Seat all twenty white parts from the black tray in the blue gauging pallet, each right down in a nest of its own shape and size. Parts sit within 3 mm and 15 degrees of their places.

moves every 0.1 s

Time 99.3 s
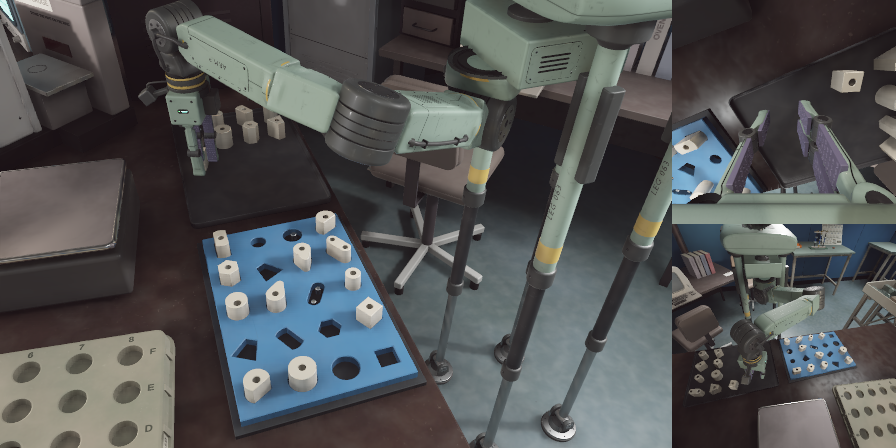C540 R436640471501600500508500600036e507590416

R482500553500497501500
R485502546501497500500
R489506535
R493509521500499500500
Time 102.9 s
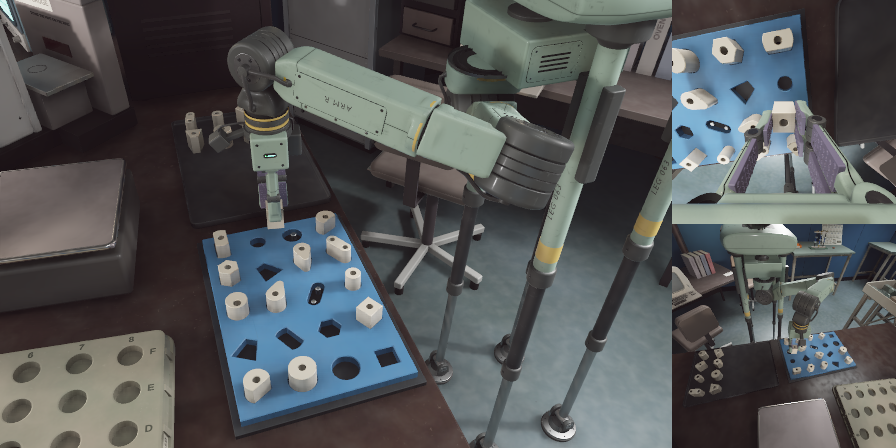C540 R475636427499600501486499599026e555594394

R534500452499496499500
R534500452499496500500
R534500453499496500500e545499505
R534500452500496500500e543496508
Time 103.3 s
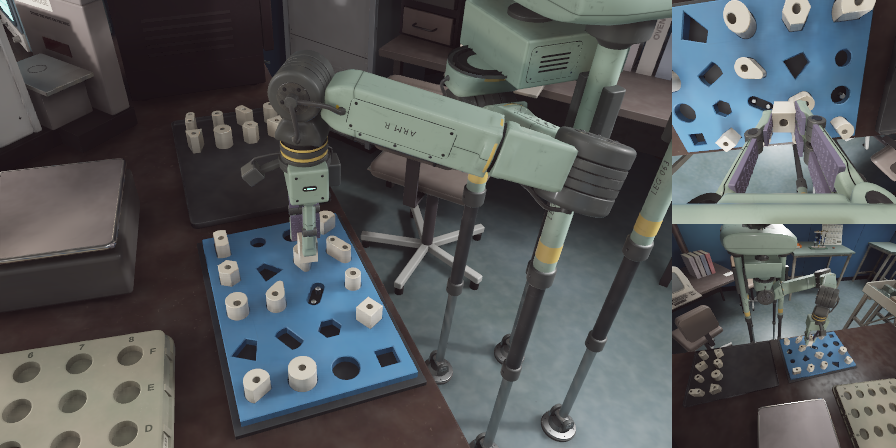C540 R489636407500600500481500598026e574597394

R534500453500496499500
R534500452500496499500
R534501452499496499500e531498510
R533500453499497500500e529491513
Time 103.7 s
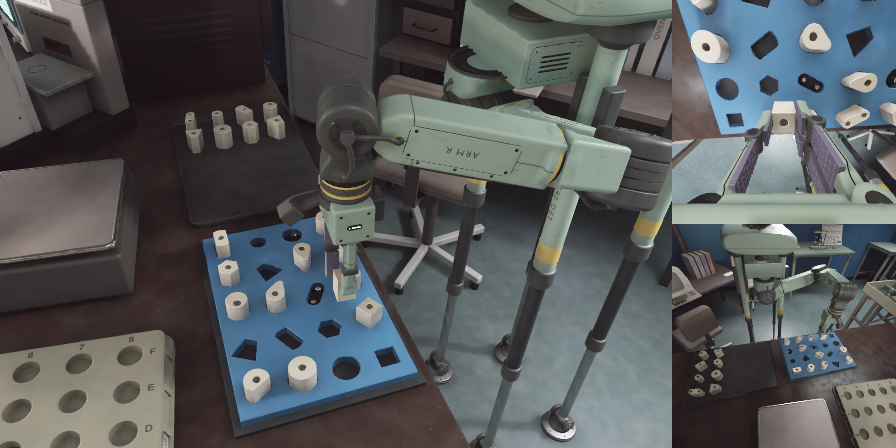C540 R503637388500600501475500597026e589597397

R533500454499497500500e524494511
R531501456500496500500
R524506466
R516510477499498500500
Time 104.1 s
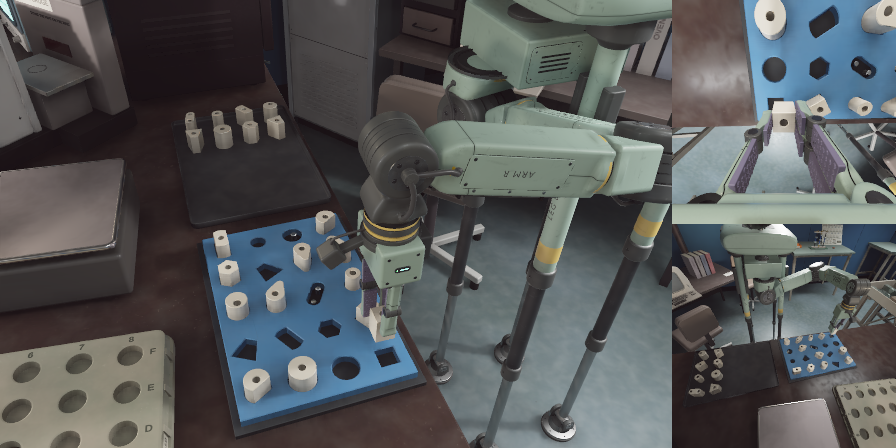C540 R514638372500600501472499596026e597597400

R508515489
R503517496
R500514500
R500510500
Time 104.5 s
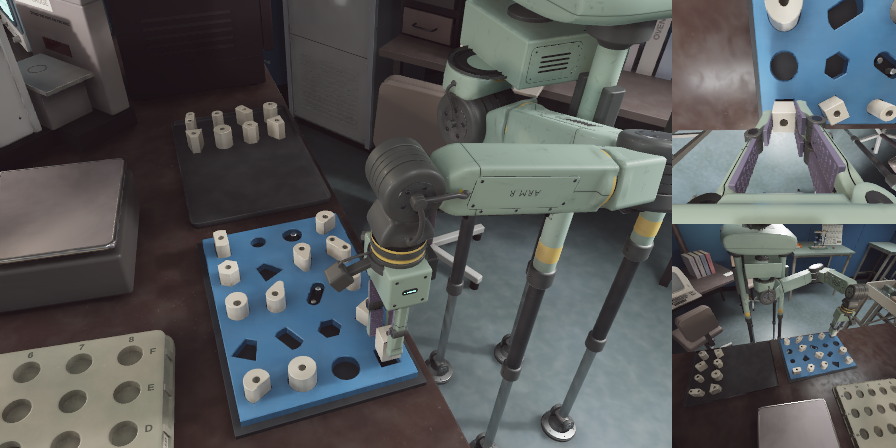C540 R516644370500600500471500596026e599600400

hold
hold
hold
R499501500
R500503501500499500500
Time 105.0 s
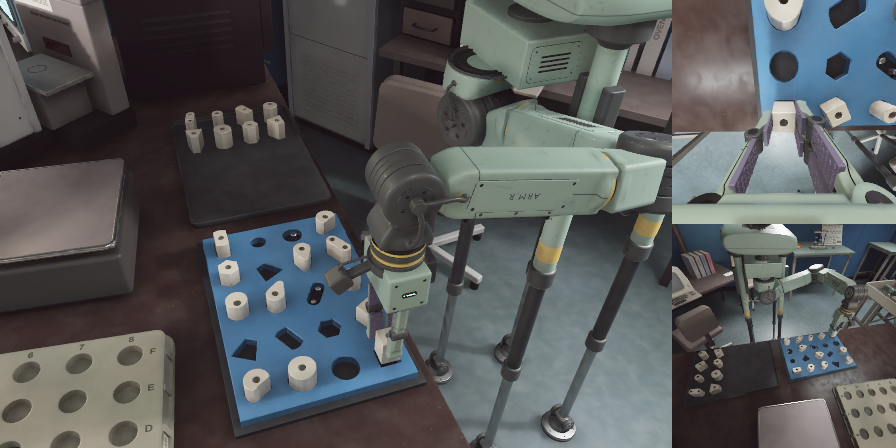C540 R515645370500600500471500596026e599601400

R500505501
R500505500
R500505500
R500505500
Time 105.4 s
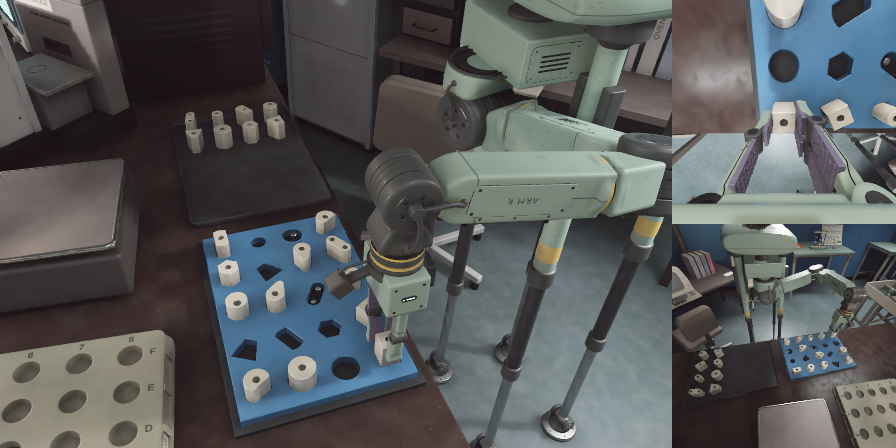C540 R516647370500600500470500595026e600602400

R500505500
R500505500
R500505500
R500505500
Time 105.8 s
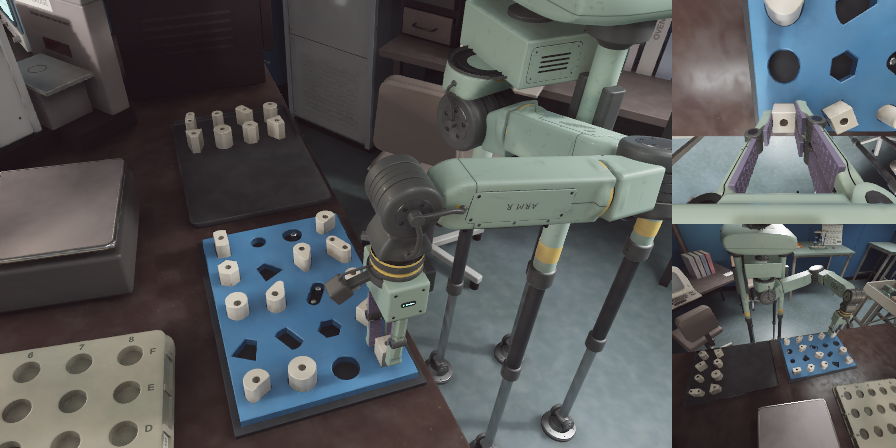C540 R516649370500600500470500595026e600603400

R500504500
hold
hold
R500500500
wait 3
R500500500500500500510
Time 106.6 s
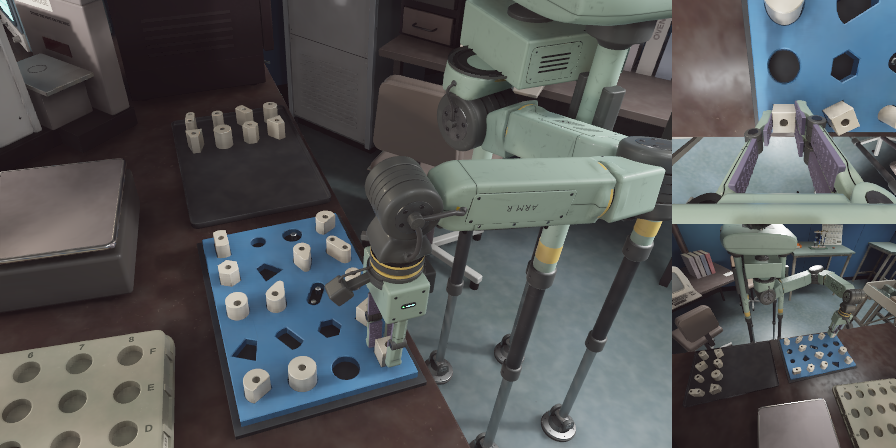C540 R516649370500600500470500595026e600603400

R500500500500500500508
hold
hold
R500496500
